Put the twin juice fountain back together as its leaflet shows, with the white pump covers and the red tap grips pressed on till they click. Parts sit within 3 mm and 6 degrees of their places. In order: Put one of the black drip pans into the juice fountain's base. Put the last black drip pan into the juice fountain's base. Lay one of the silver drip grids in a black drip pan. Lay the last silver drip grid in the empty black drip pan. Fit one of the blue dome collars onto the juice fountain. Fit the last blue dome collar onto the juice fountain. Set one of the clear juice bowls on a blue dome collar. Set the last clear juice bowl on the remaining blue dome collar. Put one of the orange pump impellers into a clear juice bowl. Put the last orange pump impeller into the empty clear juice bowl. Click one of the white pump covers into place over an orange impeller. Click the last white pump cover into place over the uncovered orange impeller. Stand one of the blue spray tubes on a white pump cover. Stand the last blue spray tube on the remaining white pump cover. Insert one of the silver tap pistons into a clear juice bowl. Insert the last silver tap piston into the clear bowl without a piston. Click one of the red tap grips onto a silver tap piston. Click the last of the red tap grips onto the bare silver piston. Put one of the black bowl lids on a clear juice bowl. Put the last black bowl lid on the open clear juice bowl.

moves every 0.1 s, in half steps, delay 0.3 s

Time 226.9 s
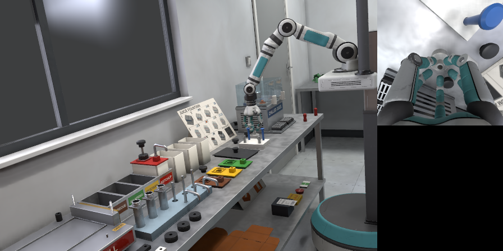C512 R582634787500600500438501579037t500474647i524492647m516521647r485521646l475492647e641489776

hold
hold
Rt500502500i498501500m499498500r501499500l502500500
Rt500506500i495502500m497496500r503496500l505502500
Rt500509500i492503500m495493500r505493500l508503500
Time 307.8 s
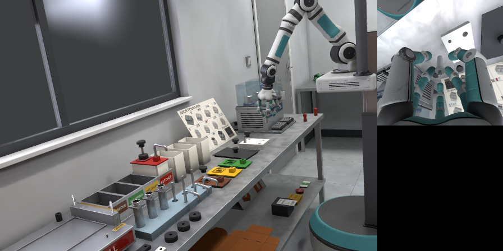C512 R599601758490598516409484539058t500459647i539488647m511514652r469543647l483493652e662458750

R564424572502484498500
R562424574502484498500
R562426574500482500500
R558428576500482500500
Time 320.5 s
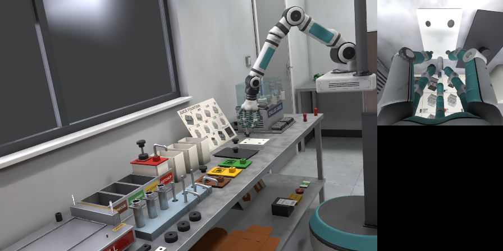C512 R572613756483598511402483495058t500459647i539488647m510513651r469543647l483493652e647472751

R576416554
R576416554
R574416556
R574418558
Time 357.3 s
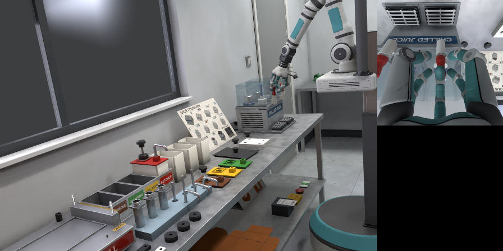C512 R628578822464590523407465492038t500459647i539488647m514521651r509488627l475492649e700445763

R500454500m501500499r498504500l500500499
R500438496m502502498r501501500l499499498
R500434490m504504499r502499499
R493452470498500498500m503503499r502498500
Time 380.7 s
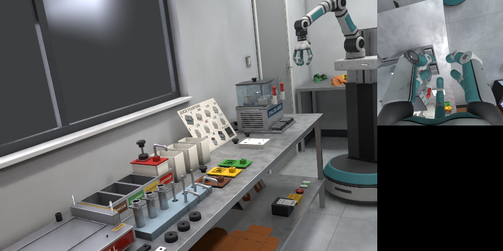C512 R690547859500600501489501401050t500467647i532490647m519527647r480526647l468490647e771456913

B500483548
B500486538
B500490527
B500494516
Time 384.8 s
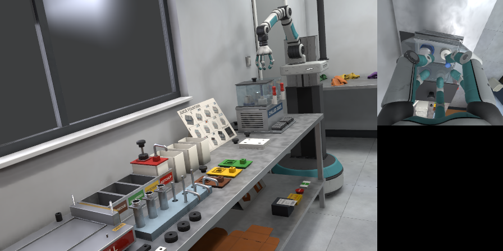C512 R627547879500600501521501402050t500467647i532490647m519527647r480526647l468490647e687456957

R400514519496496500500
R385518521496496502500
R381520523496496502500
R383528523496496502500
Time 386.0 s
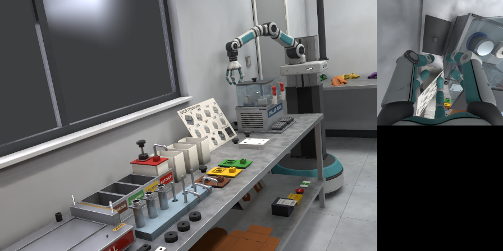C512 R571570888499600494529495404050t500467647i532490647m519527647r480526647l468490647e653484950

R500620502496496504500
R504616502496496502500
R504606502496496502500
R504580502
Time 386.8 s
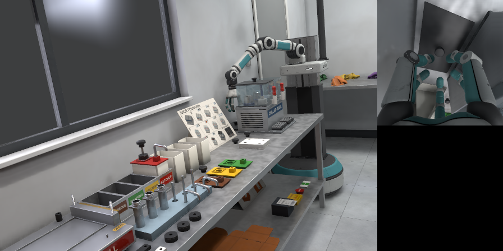C512 R566619889498599489535491407050t500467647i532490647m519527647r480526647l468490647e643508946

hold
hold
hold
hold
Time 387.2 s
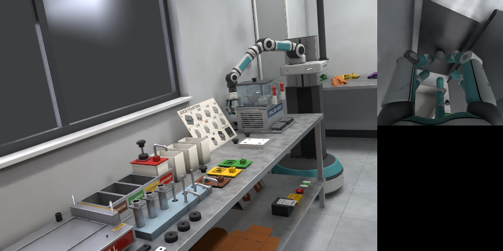C512 R566622889497599488536490407050t500467647i532490647m519527647r480526647l468490647e642510946

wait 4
R500518498
R498540496500502500500
R500560498
R500566500
R502556502
R500538502
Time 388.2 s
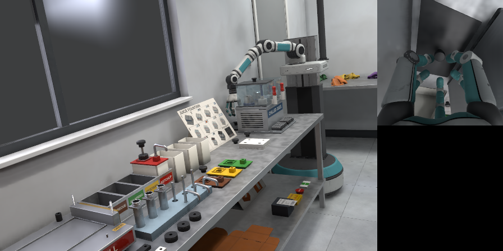C512 R566626888497599488535490407050t500467647i532490647m519527647r480526647l468490647e642514945

R500516502
R502504502
hold
hold
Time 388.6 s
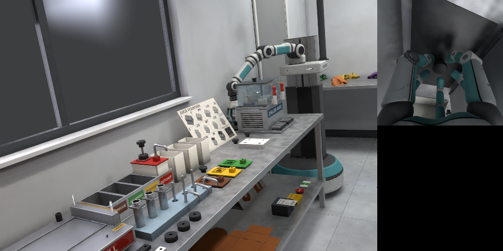C512 R565638888497599488535490407050t500467647i532490647m519527647r480526647l468490647e641524944

Rt500502500i498501500m499498500r502498500l502501500
Rt500506500i495502500m497495500r504495500l506502500
Rt500509500i491503500m495493500r506493500l509503500
Rt500511500i489503500m493491500r507491500l511504500
Rt500511500i488504500m493490500r507490500l511504500
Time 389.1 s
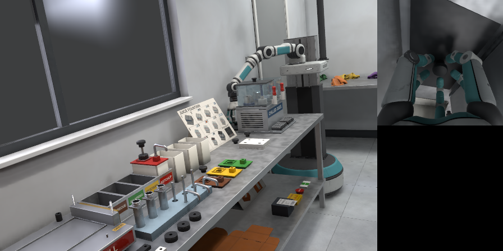C512 R565639888497599488535490407048t500468647i531490647m519526647r481526647l469490647e640524944

Rt500503498i497501498m498497498r502497498l504501498
Rt500508495i489504493m493490493r507490492l511503493
Rt500515490i480507486m487483486r513482485l520506486
Rt500518489i476508484m485480484r515479483l523508484
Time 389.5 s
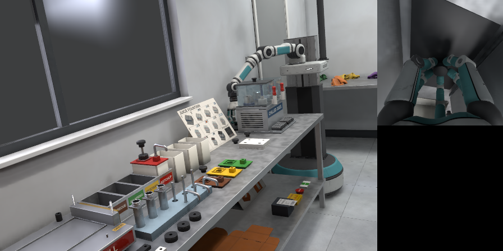C512 R565639888497599488535490407030t500477648i522493648m514519648r487519648l478493648e640524944

Rt500517490r515480485l522508486
Rt500516491
Ri478507486
hold
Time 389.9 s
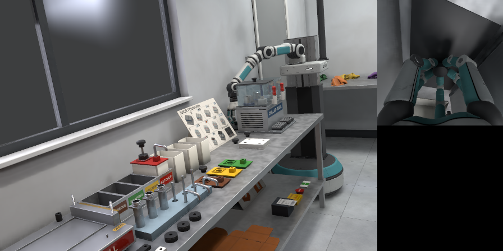C512 R565639888497599488535490407028t500479646i521493645m513518646r487517645l480493645e641524944

R502492500
R502474500
R502452502
R506436508502500502500
R514428516504500504500
R527434529506498510500
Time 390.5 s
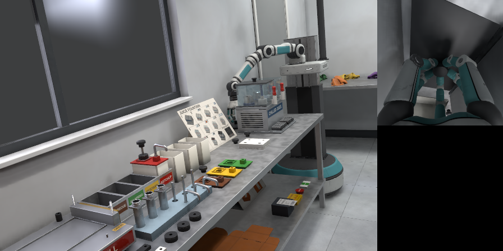C512 R565636888497599488535490407028t500479646i521493645m513518646r487517645l480493645e641523944

R539444545508498516500
R547448553510500518500
R550446555510500518500
R552446557512498518500
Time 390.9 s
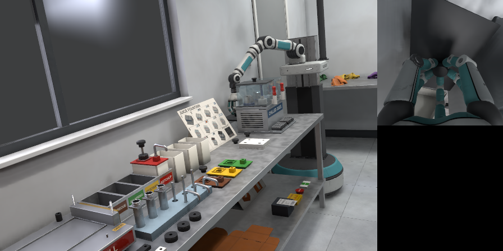C512 R569623893491599491536495407028t500479646i521493645m513518646r487517645l480493645e644506945

R552446557512498518500
R550446555512500518500
R550448557512500518500
R550448557512500518500
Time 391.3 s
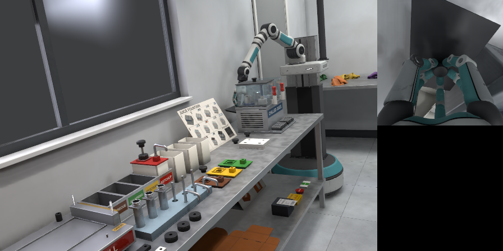C512 R580611905477597499537507407028t500479646i521493645m513518646r487517645l480493645e654484950

R550448557512500518500
R548446555512498518500
R547444553514496516500
R547438547514492514500
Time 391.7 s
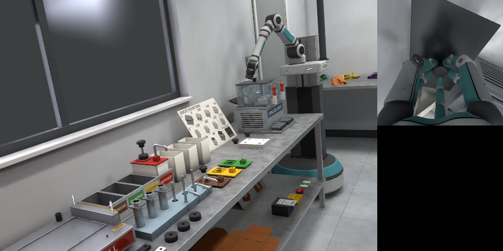C512 R590600917464593507535520409028t500479646i521493645m513518645r487517645l480493645e665468955

R547434541512486512500
R545430535512480508500
R543426529514476506500
R536422515514466500500
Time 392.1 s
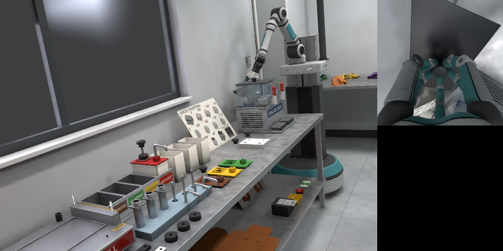C512 R600587928453587513537533413028t500479646i521493645m513518645r487517645l480493645e678457962

R530422503514456492500
R524422495512452490500
R522420491510450490500r515481486l520508487
R522426485510450490500
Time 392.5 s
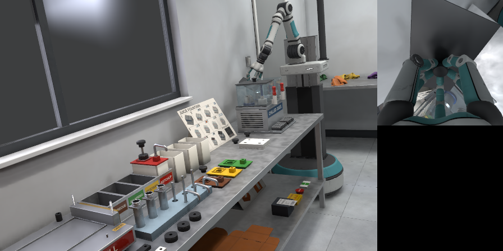C512 R609571933449585510554541427028t500479645i521493645m513518645r487517645l480493645e693448974

R521436477510454488500
R515452458510460484500
R508470436509466480500
R506486420511470476500
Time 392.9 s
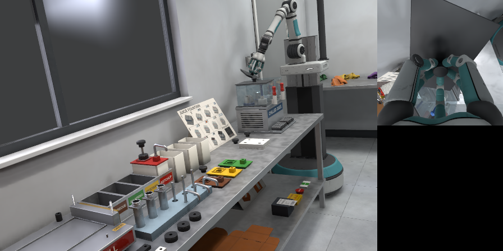C512 R614555930454589499580541456028t500479645i521493645m513518645r488518645l480494645e706444985

R506492412511470476500
R506494412509470478500
R506494412507468478500
R504496414505468478500
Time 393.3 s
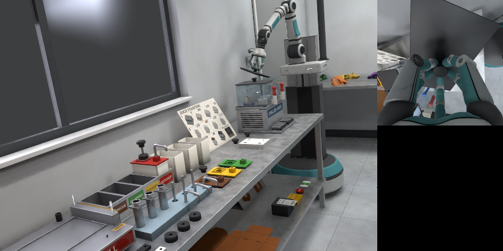C512 R617550915469595496593530481028t500479645i521493645m513518645r488518645l480494645e703444982

R504496414505468480500
R504496414503468480500
R506496414503468478500
R504498422501470480500
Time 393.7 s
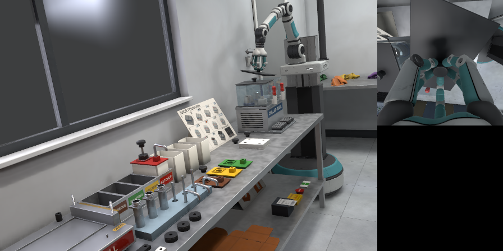C512 R618550895486599497599514505028t500479645i521493645m513518645r488518645l480494645e692449969

R502500434500474484500
R501506458500484490500
R502518484498492494500
R502518498
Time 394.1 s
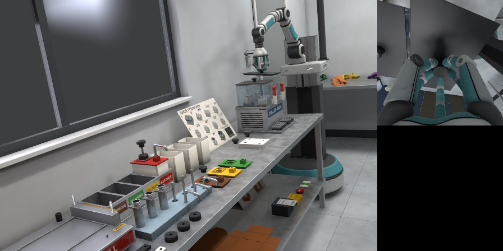C512 R620550876502600499596499529028t500479645i521493645m513518645r488518645l480494645e682458955

hold
Ri478509486l520507488
hold
hold
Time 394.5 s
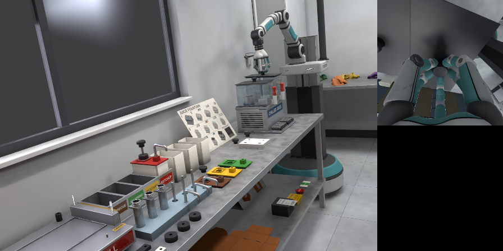C512 R620553872506600498594495534028t500479645i521493645m513518645r488518645l480494645e679463950

R500498504
hold
hold
hold
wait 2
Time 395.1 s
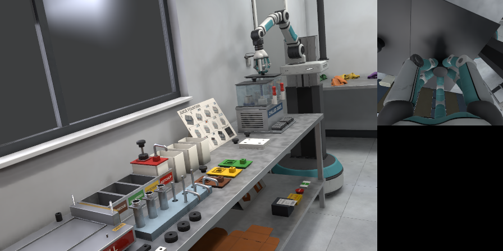C512 R620553872506600498594495534028t500479645i521493645m513518645r488518645l480494645e679463950

R498498504
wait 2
R500498502
R498510504498500498500
R498522504496502494500
R498526504
R500522504
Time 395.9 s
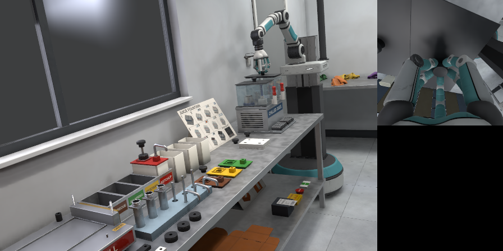C512 R620553872506600498594495534028t500479645i521493645m513518645r488518645l480494645e679463950

R502510504
hold
R500500504
hold
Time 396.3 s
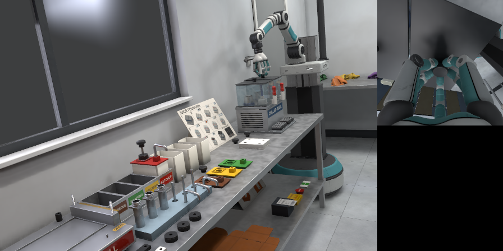C512 R620559872509600496594493533028t500479645i521493645m513518645r487518646l480494645e677464949

Rt500512493i483506490m489485490r512485490l516505491
Rt500504498i494502497m496495497r504495497l506502497
Rt500499500i501500500m500501500r500501500l499500500
hold
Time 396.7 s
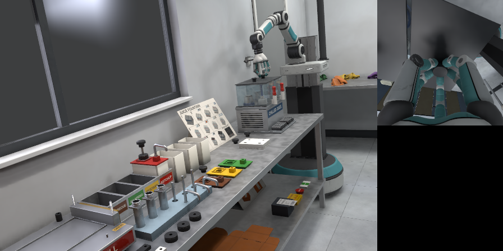C512 R620559873509600496594493533031t500477646i522492646m514519646r487519646l478493646e677464949

Rm500501500r500501500
Rt500500499i501500500m501501500r500501500l500500499
Rt500498500i503500500m502502500r499502500l498500500
Rt500496500i504499500m503504500r498504500l496499500
Rt500496500m502502500l496499500
Rm501502500r498502500
Rt500498500m501501500r498501500l498499500
Ri502499501m501502501
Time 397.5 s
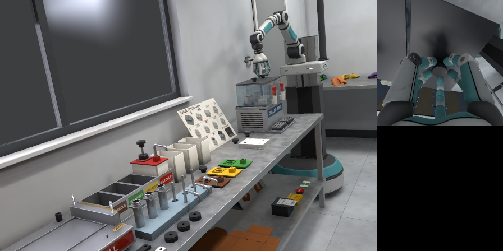C512 R620559873509600496594493533037t500474646i525492646m516521646r485521646l475492646e677464949

Rt500499501r499501501l499499501
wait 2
R500478502l499500500
R500458504
R504448510
R510448518t500499500
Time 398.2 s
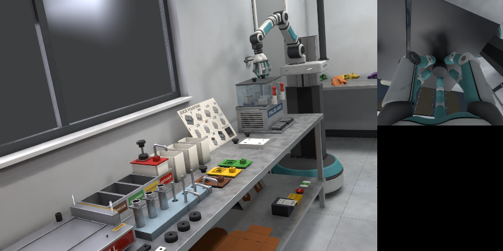C512 R620559873508600496594493533043t500471647i528491647m517524647r483524647l472491647e677464949

R523458537
R538474559
R550480579
R559480590
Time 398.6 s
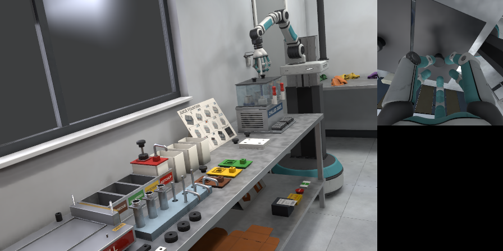C512 R621549874508600496594493533043t500471647i528491647m517524647r483524647l471491647e680461952

R559480590
R552482583
R538486561
R525492541
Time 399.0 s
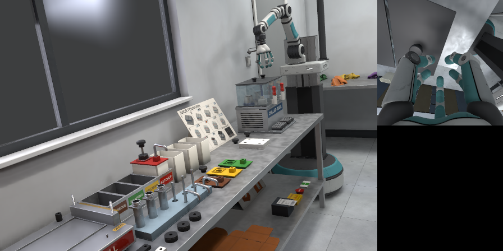C512 R633544892508600496594494533044t500470647i528491647m517524647r483524647l471491647e693449969

R513496522
hold
hold
hold
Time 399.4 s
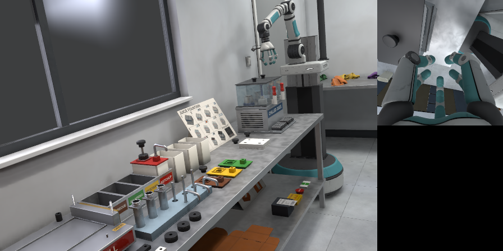C512 R640542903508600496594494533044t500470647i528491647m517524647r483524647l471491647e700446977

hold
hold
hold
hold
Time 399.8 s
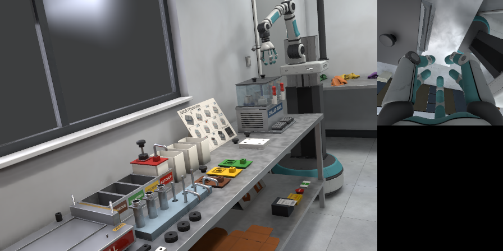C512 R640542904508600496594493533044t500470647i528491647m517524647r483524647l471491647e700446977

hold
hold
hold
hold
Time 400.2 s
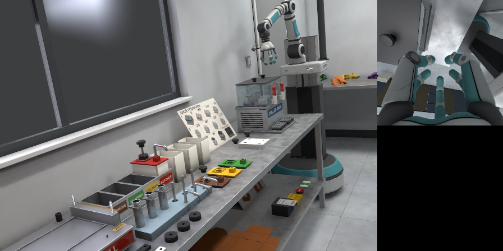C512 R640542904508600496594493533044t500470647i528491647m517524647r483524647l471491647e700446977

hold
hold
hold
hold
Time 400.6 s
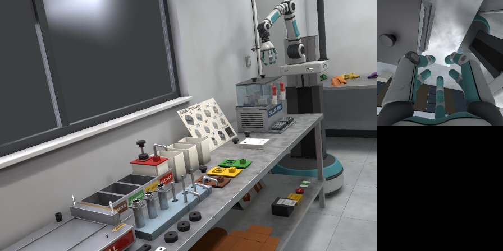C512 R640542904508600496594493533044t500470647i528491647m517524647r483524647l471491647e700446977

done
